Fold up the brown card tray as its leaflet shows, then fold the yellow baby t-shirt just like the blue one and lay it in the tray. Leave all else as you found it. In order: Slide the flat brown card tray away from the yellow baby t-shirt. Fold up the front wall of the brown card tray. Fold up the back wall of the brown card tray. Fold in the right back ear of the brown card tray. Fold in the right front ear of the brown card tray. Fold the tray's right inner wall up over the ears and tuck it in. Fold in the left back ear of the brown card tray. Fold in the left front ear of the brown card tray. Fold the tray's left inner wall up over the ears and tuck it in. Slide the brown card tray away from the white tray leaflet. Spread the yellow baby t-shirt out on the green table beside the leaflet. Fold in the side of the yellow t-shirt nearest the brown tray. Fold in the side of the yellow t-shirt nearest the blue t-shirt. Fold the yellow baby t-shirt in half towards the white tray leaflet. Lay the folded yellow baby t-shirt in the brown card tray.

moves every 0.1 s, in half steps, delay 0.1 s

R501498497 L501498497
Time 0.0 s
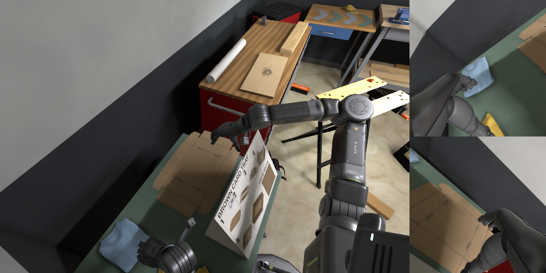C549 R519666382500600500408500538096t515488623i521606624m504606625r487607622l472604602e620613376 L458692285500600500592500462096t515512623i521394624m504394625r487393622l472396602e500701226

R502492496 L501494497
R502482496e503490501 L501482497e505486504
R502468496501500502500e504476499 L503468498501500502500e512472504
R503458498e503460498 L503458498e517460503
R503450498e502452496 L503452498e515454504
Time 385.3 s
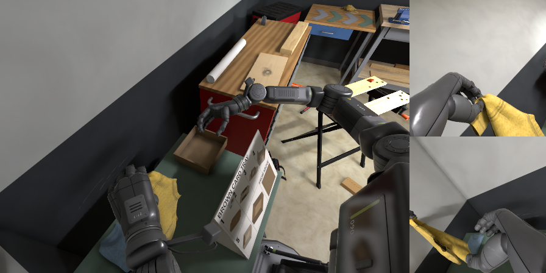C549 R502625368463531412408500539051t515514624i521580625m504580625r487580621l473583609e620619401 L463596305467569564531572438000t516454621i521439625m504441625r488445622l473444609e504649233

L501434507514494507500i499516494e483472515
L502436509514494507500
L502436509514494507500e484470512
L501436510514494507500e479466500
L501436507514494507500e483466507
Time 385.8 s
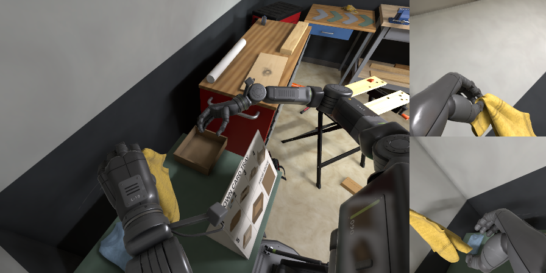C549 R502625368463531412408500539051t515514624i521580625m504580625r487580621l473583609e620619401 L463579309460559570529581449000t516453621i522439625m504441625r488445622l473444609e499641235

L501436507514494507500
L502438509514494507500e489470515
L501462504t502482491e490480501
L500486497503498503500
L502498496501500502500
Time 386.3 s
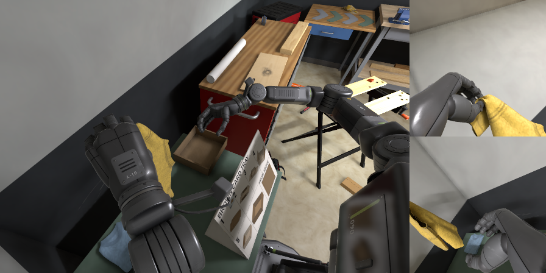C549 R502625368463531412408500539051t515514624i521580625m504580625r487580621l472583609e620619401 L462566312454551573528586458000t516453621i522439625m504441625r488445622l473444609e496635238

hold
L502498496
E501499
E508484
E521456
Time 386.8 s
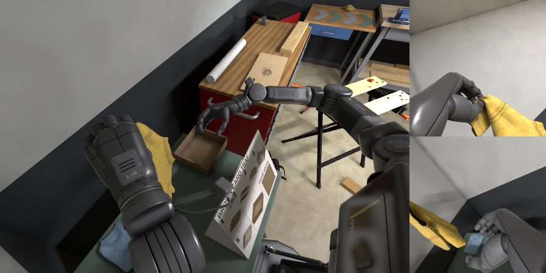C549 R502625368463531412408500539051t515514624i521580625m504580625r487580621l473583609e620619401 L463566311454550573527587458000t516453621i522439625m504441625r488445622l473444609e496635238

E537422
E550395
E557382
E554387
E543409
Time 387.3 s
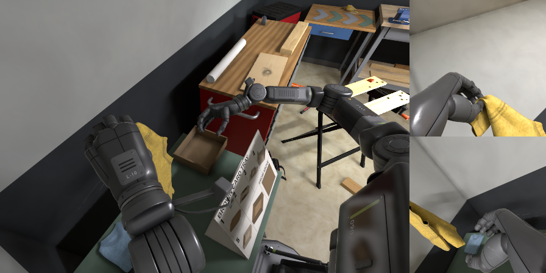C549 R501625368463531412408500539051t515514624i521580625m504580625r487580621l473583609e620619401 L462566311454550573527587458000t516453621i522439625m504441625r488445622l473444609e496635238

E527444
hold
hold
hold
hold
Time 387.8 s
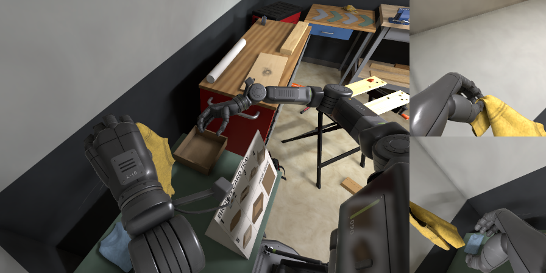C549 R502625368463531412408500539051t515514624i521580625m504580625r487580621l473583609e620619401 L462566311454550573527587458000t516453621i522439625m504441625r488445622l473444609e496635238

hold
hold
hold
hold
hold
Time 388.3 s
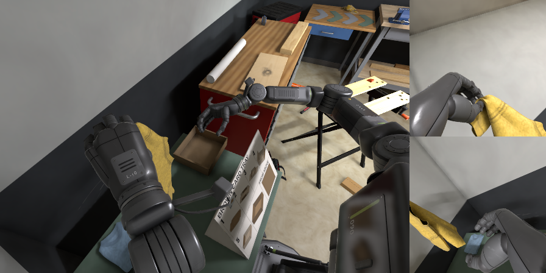C549 R502625368463531412408500539051t515514624i521580625m504580625r487580621l473583609e620619401 L462566311454550573527587458000t516453621i522439625m504441625r488445622l473444609e496635238

hold
hold
hold
hold
hold
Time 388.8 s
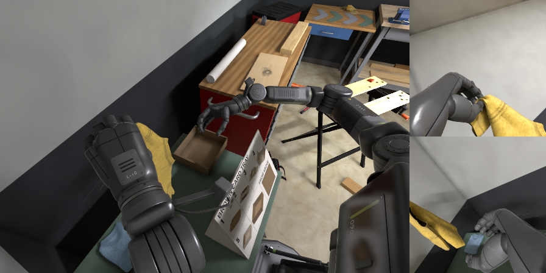C549 R502625368463531412408500539051t515514624i521580625m504580625r487580621l473583609e620619401 L462566311454550573527587458000t516453621i522439625m504441625r488445622l473444609e496635238

hold
hold
hold
hold
R500488489509494507500 L504498499500506500500
R500480483520490514500 L504498500500512500500
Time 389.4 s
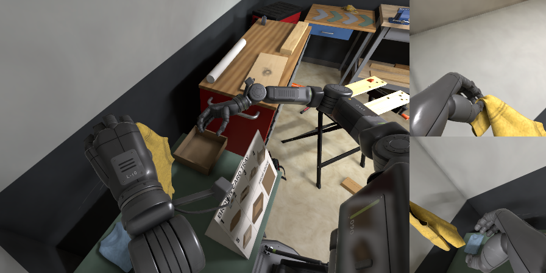C549 R502625368464531412408499538051t515514624i521580625m504580625r487580621l472583609e619619401 L463566312454550574527587458000t516453621i522439625m504441625r488445622l473444609e496635237

R500476478524488518500 L504498500500516500500
R499476477524488518500 L506498500500516500500
R500478478524486518500 L507496502500516500500
R500476478524486518500 L507496502500516500500
R500478478522488517500 L505496502500514500500
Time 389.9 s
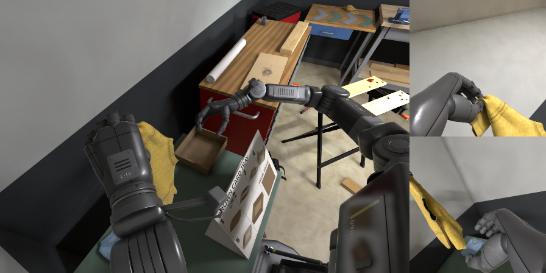C549 R501620363468544417406477524051t515514624i521580625m504580625r487580621l473583609e616620400 L464566313465550579521586454000t517453621i522439625m504441625r488445622l473444609e495634236

R500476478522488519500 L505496502502514499500
R502478478524488518500 L507498502502516499500
R501478480524488518500 L507498502500516500500
R502478482522488519500 L505496502501514502500
R502478482523488521500 L505496502501514502500
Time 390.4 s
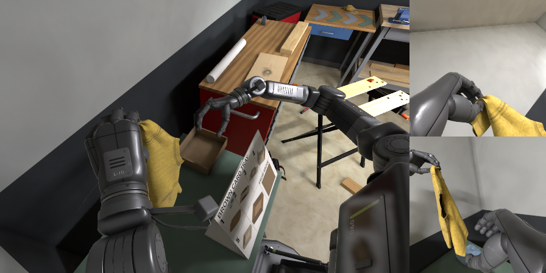C549 R501615359468556424410458507051t515514624i521580625m504580625r487580621l473583609e612621400 L466565315477550583514586452000t517453621i522439625m504441625r488445622l473444609e495633236

R501478480523488521500 L507498502500516500500
R501478480522488519500e485496499 L507498502500516500500
R502478482522488519500e483492500 L505498502500516500500r500501500
R502478482522488519500 L505496502500514500500
R502478482523488521500 L507496502500514500500
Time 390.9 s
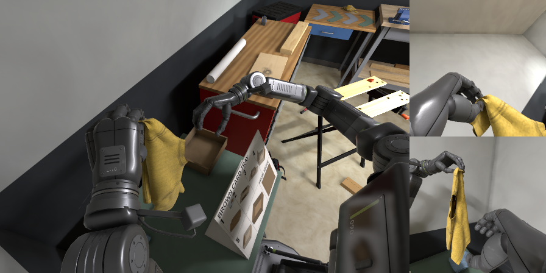C549 R501610355465565433419443487051t515514624i521580625m504580625r487580621l473583609e609620400 L467565317488550586507586450000t517453621i522439625m504441625r488446622l473444609e494631237

R502478482521488522500 L507498502500516500500
R500478483521488522500 L506498504502516499500
R500478483521488522500 L506498504502514499500
R502478484523488521500 L508498503500514500500
R502478484523490521500 L507496502500516500500e495486498
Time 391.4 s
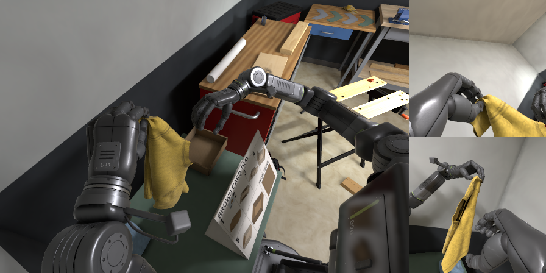C549 R501605352458570443434433466051t515514624i521580625m504580625r487580621l473583609e604621399 L469565318500550587501587450000t517453621i522439626m504442625r488446622l473444609e494629239

R502478482521490522500 L505496502500516500500
R504478481521488522500 L505498502500514500500e494486496
R504478481521488522500 L506498504500514500500
R502476484521488522500 L505496502500514500500
R502476484522488524500 L508496503500516500500e497484508
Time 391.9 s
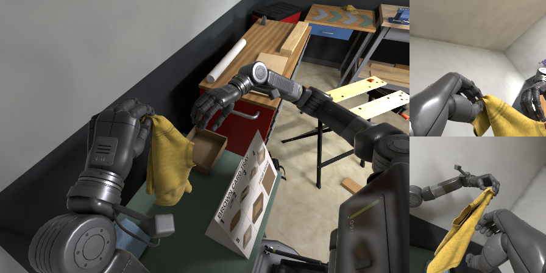C549 R501600348449572453453431446051t515514624i521580625m504580625r487580621l473583609e600621398 L471565320512550586494587450000t517453621i522439626m504442625r488446622l473444609e493626240

R502476484520490524500 L508498503500514500500
R504478481519490522500 L504498500500508500500
R504476481521488522500e484492498
R502478482522488524500e481490496
R502478484522488524500
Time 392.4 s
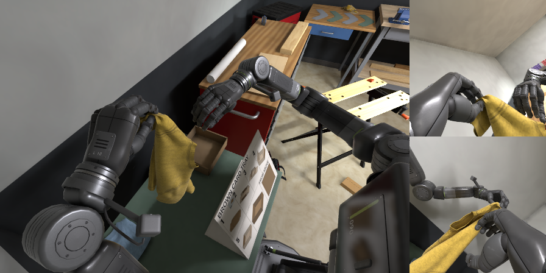C549 R500594345438568461474435428051t515514624i521580625m504580625r487580621l473583609e595619397 L472565321519550584490586451000t517453621i522439626m504442625r488446622l473444609e493624240

R504476483520490524500
R504476483520490524500
R504476481519488522500
R504476481520488524500
R504476481520488524500
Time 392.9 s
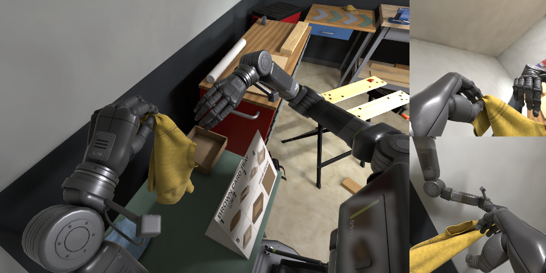C549 R500588341428560466495447416051t515514624i521580625m504580625r487580621l473583609e591618396 L472565321519550584490586451000t517453621i522439626m504442625r488446622l473444609e493624240

R506476483520488524500
R506476483520488524500
R504476483520488524500
R506476483518490525500
R507474480518490525500e488492496
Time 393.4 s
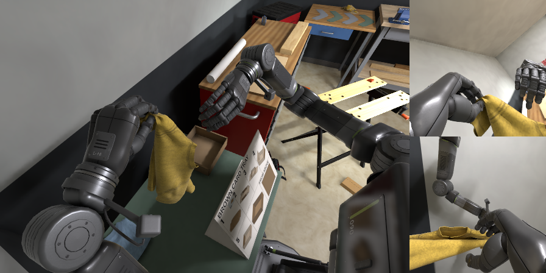C549 R501582338419549468515464408051t515514624i521580625m504580625r487580621l473583609e586617394 L472565321519550584490586451000t517453621i522439626m504442625r488446622l473444609e493624240

R507476480518488525500e485490495
R507476480518488525500e483490494
R507474480518488525500e483492494
R507474480519488527500e483488494
R508476482518488525500e482490492
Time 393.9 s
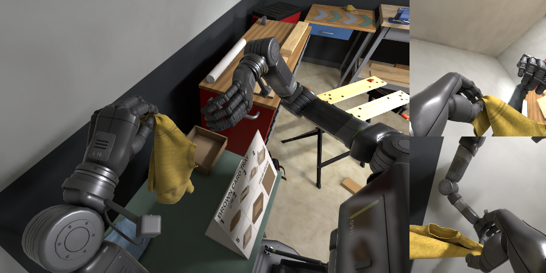C549 R502575333413535466531486406051t515514624i521580625m504580625r487580621l473583609e582614393 L472565321519550584490586451000t517453621i522439626m504442625r488446622l473444609e493624240

R508476482518488523500e482492492
R504486488512492515500
R502494495
hold
hold
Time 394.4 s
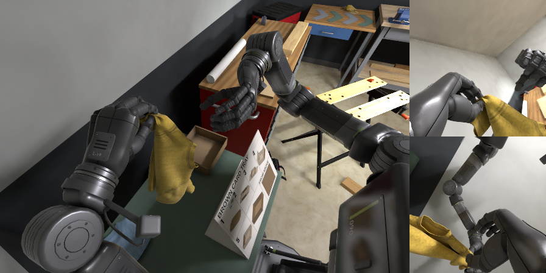C549 R503571330411526463538500408051t515514624i521580625m504580625r487580621l473583609e580613392 L472565321519550584490586451000t517453621i522439626m504442625r488446622l473444609e493624240

hold
hold
hold
L503498497
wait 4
R490504491t500503500i500499500r500498500l500498500
R476508483t501509500i500496500m500498500r500496500l500496500
R469510480t500503500m500496500
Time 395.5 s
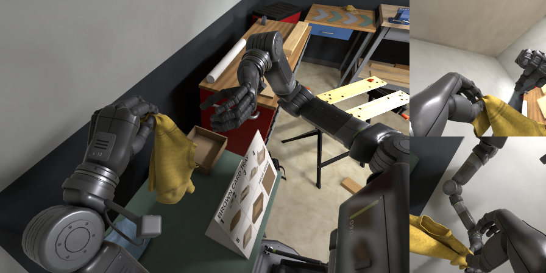C549 R501572329411526463538500408050t515515624i521579625m504580625r487580621l473582609e578613391 L472565321519550584490586451000t517453621i522439626m504442625r488446622l473444609e493624240

R469510480498502501500t501507500i500496500m500498500r500496500l500496500
R470510479t500500501i500499500m500499500r500498500l500499500
R472508479t500502500i500496500m500496500r500496500l500496500
R471508481
R472508483t500502500i500496500m500496500r500497500l500496500 L504498499
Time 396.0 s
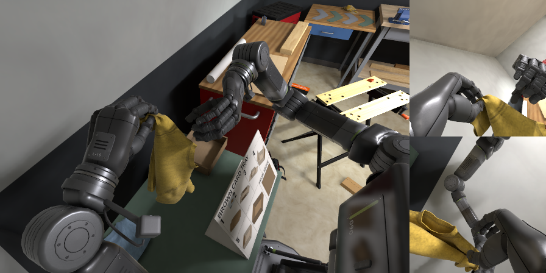C549 R493575324411526464538500407039t515521624i521574625m504575625r487574622l473576609e572614387 L472565321519550584490586451000t517453621i522439626m504442625r488446622l473444609e493624240

R475508484t500502500i500499500m500501500
R478506487t500509499i500496500m500499500r500498500l500498500
R483504489t500502500i500498500m500497500
R484502491t500508498i500496499
R492500495t500497500i500501500m500499500
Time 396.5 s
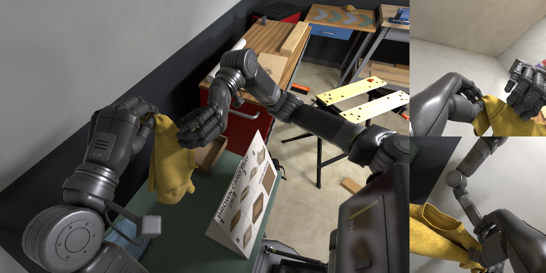C549 R486577321410526464537500407029t515526624i521569625m504572625r487571621l473573609e568615384 L472565321519550584490586451000t517453621i522439626m504442625r488446622l473444609e493624240

Ri500501500m500499500
hold
R504498499
hold
hold
Rt500499500i500501500
